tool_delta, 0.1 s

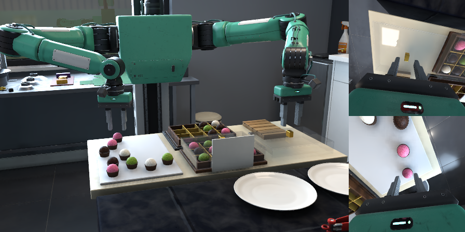R -211 380 1201, 0 100 0, -100 0 10, 39. L 377 350 1124, 0 100 0, -97 0 -25, 40. Base. Camera 1205, -1 28 96, 100 2 0

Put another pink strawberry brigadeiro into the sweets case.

R499500514 L500500500 B500500500
